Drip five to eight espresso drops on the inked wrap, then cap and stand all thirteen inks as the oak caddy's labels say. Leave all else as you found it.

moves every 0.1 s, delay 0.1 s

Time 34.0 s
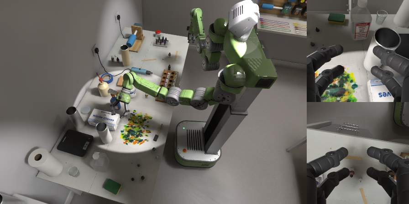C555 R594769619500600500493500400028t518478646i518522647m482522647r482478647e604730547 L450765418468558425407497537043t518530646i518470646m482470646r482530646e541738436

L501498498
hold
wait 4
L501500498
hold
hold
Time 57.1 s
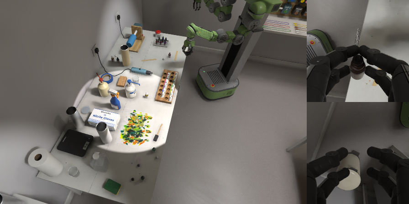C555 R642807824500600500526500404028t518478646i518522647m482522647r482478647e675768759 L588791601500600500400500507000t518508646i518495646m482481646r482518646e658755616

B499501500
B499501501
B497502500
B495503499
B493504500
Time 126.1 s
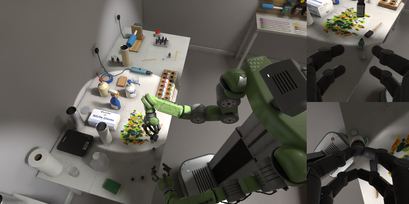C555 R507779395510593464415527546010t519488645i518514646m482505643r482495643e575740405 L517784337476547585596500527040t518528647i518472647m482472647r482527647e607753301

R507504554507509498500
R510504554507509499500
R512504554507509499500
R512504553507508499500
R511504554506508499500 L501499500
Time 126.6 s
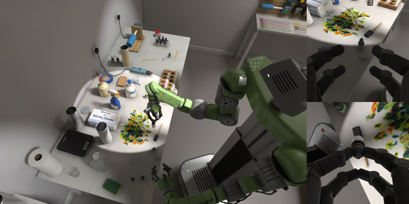C555 R511782423507596473425523562010t519488645i518514646m482505643r482495643e577737411 L517784337477547585596500527040t518528647i518472647m482472647r482527647e607753301

R510504553506509499500
R510504554507509500500
R512504553507509500500
R514503552506509500500
R517503551506509500500
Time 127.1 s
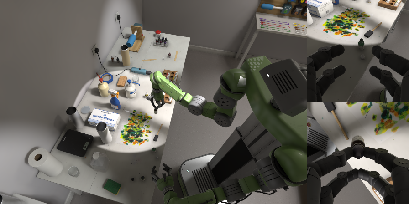C555 R517785452505598482436517575010t519488645i518514646m482505643r482495643e576738419 L517784337477547585596500527040t518528647i518472647m482472647r482527647e607753301

R519504550507509500500
R522504549507509500500
R525504548506509501500
R529504546506509501500
R531504543506509501500
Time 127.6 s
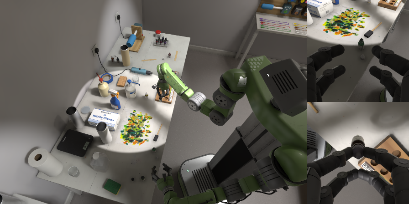C555 R528787479502600491450509586010t519488645i518514646m482505643r482495643e577741428 L517784337477547585596500527040t518528647i518472647m482472647r482527647e607753301

R530503538506508501500
R526503532505507501500
R518502521504505500500
R511500511t499529483i501458471
R505499504501501500500
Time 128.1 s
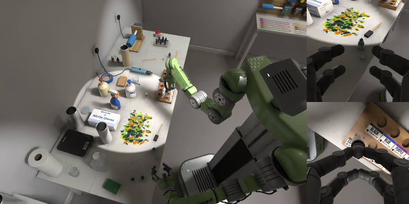C555 R540789495500600498461502592010t519488645i518514646m482505643r482495643e581744434 L517784337477547585596500527040t518528647i518472647m482472647r482527647e607753301

R502499501
hold
hold
R501503499501499500500
R501509499501497500500
R501518499500495501500
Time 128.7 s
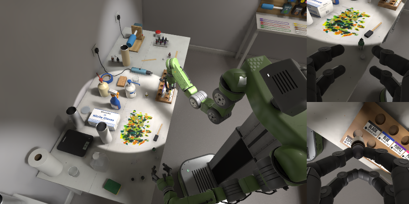C555 R541790496500600499461501592010t518488645i518514646m482505643r482495643e581745434 L517784337477547585596500527040t518528647i518472647m482472647r482527647e607753301

R501525500500493501500
R501529500501493501500
R500529500501494501500
R501525499501496500500
R501519499501498500500
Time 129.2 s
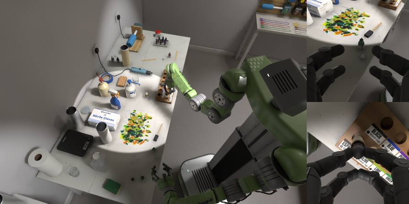C555 R540803497500600500451500587010t518488645i518514646m482505643r482495643e582751433 L517784337477547585596500527040t518528647i518472647m482472647r482527647e607753301

R501513499
R501509499
R501505499
R501502500
hold
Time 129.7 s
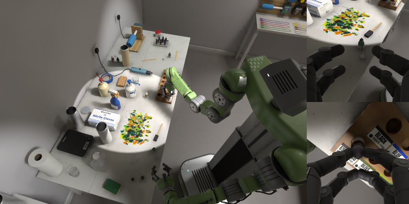C555 R540810496500600500449500586010t518488645i518514646m482505643r482495643e583754432 L517784337477547585596500527040t518528647i518472647m482472647r482527647e607753301

hold
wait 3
R501499498
hold
hold
hold
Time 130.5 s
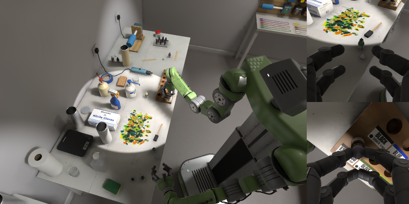C555 R540811496500600500449499586010t518488645i518514646m482505643r482495643e583754432 L517784337477547585596500527040t518528647i518472647m482472647r482527647e607753301

R501500500
R501501500
hold
R502501499
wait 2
Rt500522489i500466481m500474484r500526484
Rt500508497i500487496m500490496r500510496
Rt500499500i500500501m500501500r500499500
Rt500499500i500501500
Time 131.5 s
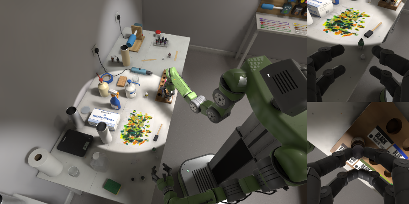C555 R540811496499600500449499586012t518487646i518515646m482506644r482495644e583754432 L517784337477547585596500527040t518528647i518472647m482472647r482527647e607753301

Rt500499499i500501499m500501499r500499499
Rt500498499i500502499m500501499r500499499
Rt500494500i500505500m500507501r500493501
Rt500492501i500507500m500511502r500489502
Rt500495501i500505501m500511503r500488503
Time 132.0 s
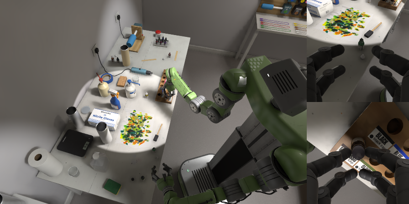C555 R541811496500600500449500586021t518482645i518519646m482510643r482490644e583754432 L517784337477547585596500527040t518528647i518472647m482472647r482527647e607753301

Ri500502500m500509502r500491502
R501498499
R501495499m500503501r500497501
R500490499500499500500
R498484496500495500500
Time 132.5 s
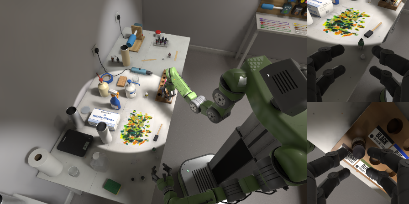C555 R541810496500600500449500586028t518478646i518522646m482521646r482479646e583754431 L517784337477547585596500527040t518528647i518472647m482472647r482527647e607753301

R495479490500489500500
R490478478500477500500
R484479467500465500500
R479480458500456500500
R475482453499451500500
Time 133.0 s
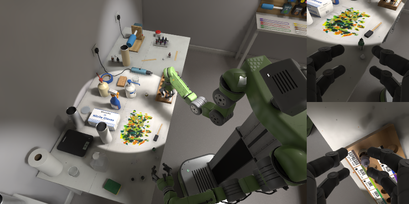C555 R535800486499600501420499560028t518478646i518522646m482522647r482478647e583751427 L517784337477547585596500527040t518528647i518472647m482472647r482527647e607753301

R474483449499449500500
R473483448499449500500
R474483447500449500500
R473483445500448500500
R474484443499448500500
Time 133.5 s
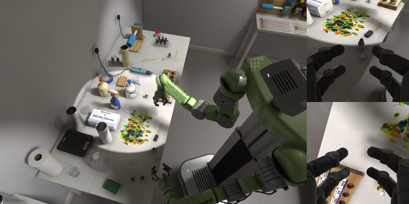C555 R521791459500600501404500472028t518478646i518522646m482522647r482478647e582747416 L517784337477547585596500527040t518528647i518472647m482472647r482527647e607753301

R476485441499449500500
R482491440499449500500
R487497439499449500500
R493504437499449500500
R498510435499449500500
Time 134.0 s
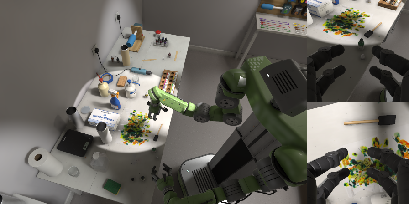C555 R510787428500600500466500406028t518478646i518522646m482522647r482478647e582742408 L517784337477547585596500527040t518528647i518472647m482472647r482527647e607753301

R502513435499449500500
R504514435499449500500
R506514436499449500500
R507514436499448500500
R508514438499449500500
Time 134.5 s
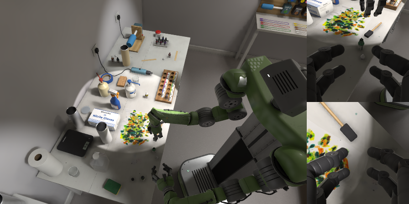C555 R511794394501600501555500417028t518478646i518522646m482522647r482478647e587743401 L517784337477547585596500527040t518528647i518472647m482472647r482527647e607753301

R508514440499450501500
R508518447499456501500
R507523457499464500500
R505529472498476500500
R503531486498487500500
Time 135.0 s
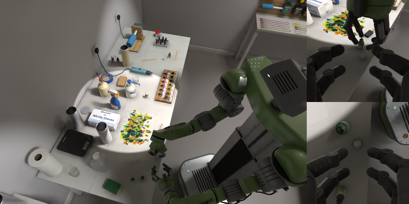C555 R515804366500600501598500481028t518478646i518522646m482522647r482478647e586745395 L517784337477547585596500527040t518528647i518472647m482472647r482527647e607753301

R501525495499495500500
R500515499
R501507501
hold
hold
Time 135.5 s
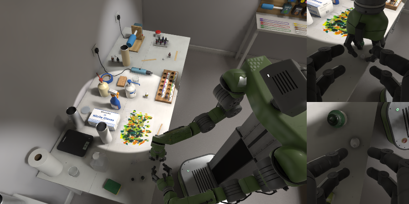C555 R515813364501600500599499488028t518478646i518522646m482522647r482478647e586749395 L517784337477547585596500527040t518528647i518472647m482472647r482527647e607753301

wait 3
R500500501
hold
R500499501
R501499501
hold
R501500500
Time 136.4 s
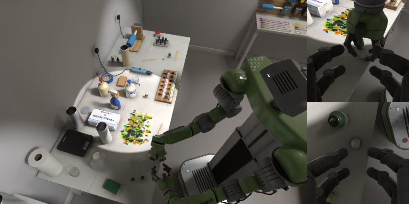C555 R515813364500600500599500488028t518478646i518522646m482522647r482478647e586749395 L517784337477547585596500527040t518528647i518472647m482472647r482527647e607753301

R499505500500503500500
R498511500500506501500
R497519500500508501500
R497523499500508500500
R498522499500506500500
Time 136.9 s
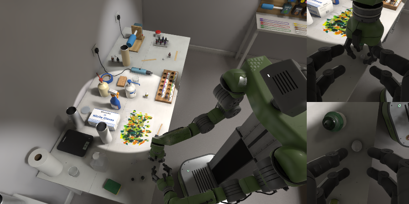C555 R514819364500600500598500479028t518478646i518522646m482522647r482478647e585751394 L517784337477547585596500527040t518528647i518472647m482472647r482527647e607753301

R500517500500503501500t500502500i500498500m500497500r500503500
R501510500t500508500i500493500m500495500r500505500
R501504500t500507501i500491501m500495500r500505500
Ri500496500m500495500r500505500
Rt500503500i500495500m500495500r500505500
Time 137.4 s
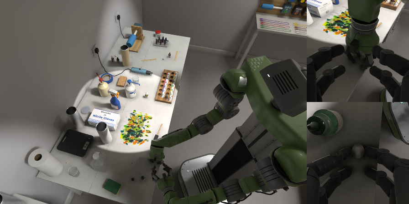C555 R513825364499600500597500475016t518484647i518516647m482517647r482482647e584753394 L517784337477547585596500527040t518528647i518472647m482472647r482527647e607753301

Rt501506498i500493498m500494498r500507498
Rt501516493i500478491m500481491r500520491
Rt500523488i500468482m500471483r500529483
Rt500520490i500471485m500479489r500520488
Rt500518492i500474488m500485493r500515493
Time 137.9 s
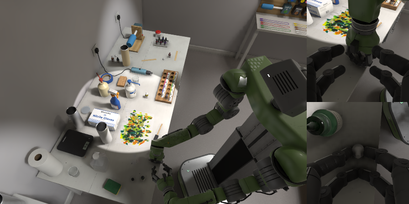C555 R513826364500600500597500475011t518487646i518514646m482505642r482495642e584753394 L517784337477547585596500527040t518528647i518472647m482472647r482527647e607753301

Rt500517493i500476489m500487494r500513494
R501500501t500515494i500477490m500488495r500511495
R501496501i500478491m500489495r500511495
R501491501t500513494i500480492m500491496r500509496
R500480501t500512495i500482493m500493497r500507497
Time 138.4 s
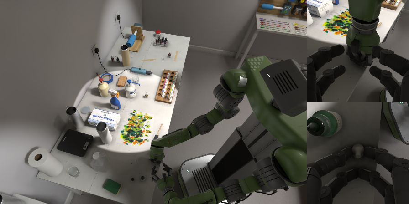C555 R513825364500600500597500475011t518487647i518514646m482506643r482495643e584753394 L517784337477547585596500527040t518528647i518472647m482472647r482527647e607753301

R501471500t500511496i500484494m500495498r500505498
R501462500t500510496i500485494m500496498r500504498
R500457502500502500500t500509497i501486495m500497499r500503499
R496460508500508499500t500508497i501488495m500498499r500502499
R492467516500514499500i501489496m500499500r500501500
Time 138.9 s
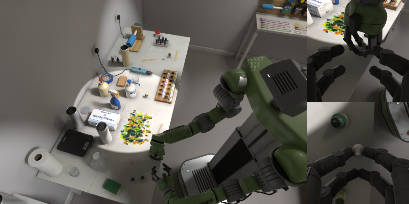C555 R513807364499600500596501473012t518486647i518515647m482506643r482494644e585749394 L517784337477547585596500527040t518528647i518472647m482472647r482527647e607753301

R487479523500520499500t500507497i501490496m500499500r500500499
R485489526500524500500i501490497m500501500r500499500e490494503
R488495522501520500500t500506497i501491497
R493498514501512500500i501490497
Rt500508497i501488495m500498499r500503499
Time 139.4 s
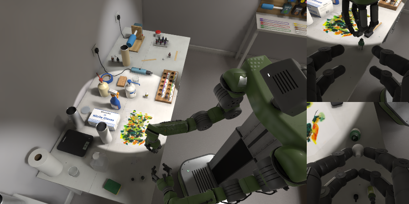C555 R507799375500600500582500442013t518486647i518515647m482508644r482492644e581745396 L517784337477547585596500527040t518528647i518472647m482472647r482527647e607753301

R501500501500502500500t500510496i501485494m500494498r500506498
Rt500512496i501483493m500492497r500508497
Ri501483493m500493497
R501500500501500501500t500511496i501484494m500495498r500505498
R501502500503501503500t500509496i501486494m500497498r500503498
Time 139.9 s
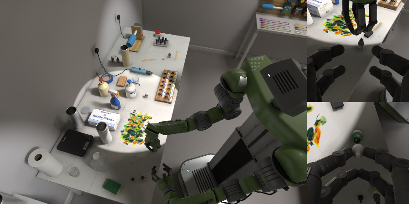C555 R506800376500600500580500439012t518487647i518515647m482506643r482494643e581745396 L517784337477547585596500527040t518528647i518472647m482472647r482527647e607753301

R502506499506502507500t500508497i501488496m500499500r500501500
R504513498511504512500t500507497i501490496m500501500r500499500
R505518498515506517500t500506497i501491496
R505520497516507519500t500506498i501491497m500501500
R504520498514506517500i501490497m500499500
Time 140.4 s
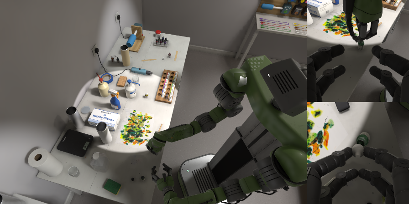C555 R507806376481596519573526436013t518486647i518515646m482508644r482493644e588750396 L517784337477547585596500527040t518528647i518472647m482472647r482527647e607753301

R503518499509504512500t500510496i501486495m500495498r500505498
R502515500505502507500i501485494
R501509500i501487495m500496499r500504499
R501504500t500508496i501488495m500498499r500502499
R501501500t500508497i502488496
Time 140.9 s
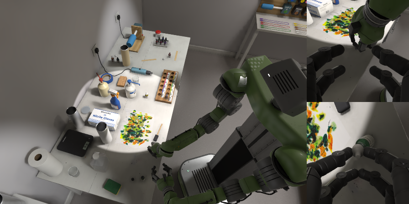C555 R507813376468589532564545437012t518487647i518515647m482507644r482494644e593755396 L517784337477547585596500527040t518528647i518472647m482472647r482527647e607753301

Ri502489496m500499499r500501499
Rt500510496i502487495m500496498r500504498
Rt500511496i502486495m500495498r500505498
Rt500512495i502485494m500494498r500506498
R501498500i502485494
R501496501i502485494
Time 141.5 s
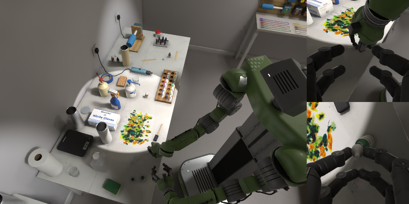C555 R507813376468589531564545437012t518486647i518514646m482506643r482494643e593755396 L517784337477547585596500527040t518528647i518472647m482472647r482527647e607753301

R500496501498500499500t500511496i502486495m500495498r500505498
R499498502496500497500i502487495m500496498r500504498
R498499503494500494500t500510496i502487495m500497498r500503498
R497499504492500491500t500509497i502487495m500498499r500502499
R497498504490500490500t500508497i502488496
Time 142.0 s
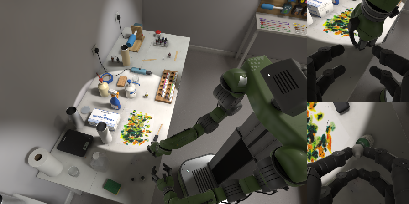C555 R507812376472592527566538435012t518486647i518514647m482507643r482494643e592754396 L517784337477547585596500527040t518528647i518472647m482472647r482527647e607753301

R497498503490500490500i502488496m500498500
R498499503490500490500i502489496m500499500r500501500
R498499503491500491500i502489496
R499500502493500492500t500507497i502490496
R500500502494500494500i502490497m500500499r500500499
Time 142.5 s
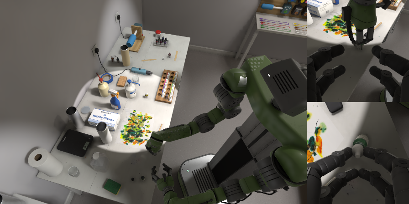C555 R505812377490599510571515431012t518486647i518515647m482507644r482493644e585752396 L517784337477547585596500527040t518528647i518472647m482472647r482527647e607753301

R500500501495500495500i502491497m500501500r500499500
R500501501496500496500i502491497
R500502501497500497500t500508497i502488495m500498499r500502499
R501503500498500498500t500509496i502486494m500496498r500505498
R502503500i502486494m500495498
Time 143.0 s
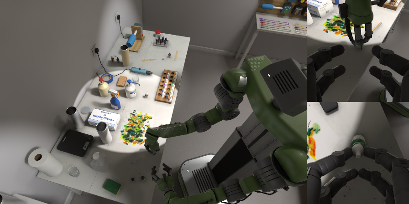C555 R505813378499600502571502430013t518486647i518515647m482508644r482492644e581751396 L517784337477547585596500527040t518528647i518472647m482472647r482527647e607753301

R502503500499502500500t500510496i502486494
R501503501500509500500t500511496i502485494m500494498r500505498
R500503502500519500500t500513495i502483493m500493497r500507497
R499502504500531500500i502483493m500493497
R498502506500540500500i502484493
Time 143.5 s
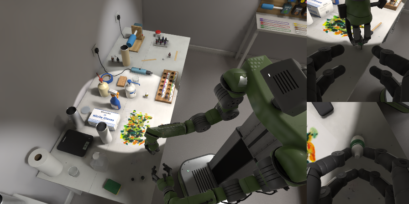C555 R505814378499600501562501421012t518486647i518514646m482506643r482494643e580751396 L517784337477547585596500527040t518528647i518472647m482472647r482527647e607753301

R499502507500545500500t500512495i502484493
R500502508500546500500i502484494m500494498e500504502
R502502508500546500500i502485494r500506498e502504502
R502502508500544501500i502485494e503504502
R503502506500537501500t500511496i502485494
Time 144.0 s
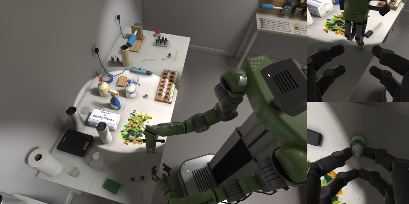C555 R504814381500600500490500401012t518486646i518514646m482506643r482494643e579753397 L517784337477547585596500527040t518528647i518472647m482472647r482527647e607753301

R503502505500527500500i502485494m500495497r500505497
R502502503500515500500i502486495m500496498r500505498
Rt500510496i502486495r500504498
Ri502487495
Ri502487495
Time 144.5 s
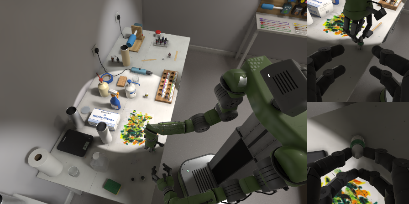C555 R505814383500600500451500413012t518486647i518514646m482506643r482494643e580755398 L517784337477547585596500527040t518528647i518472647m482472647r482527647e607753301

Ri502487495
R502499500i502486495
R502494500500498500500i502486495
R501488497499491500500i502486494
R500483494498482500500i502486494
R501482489497470500500i502486494
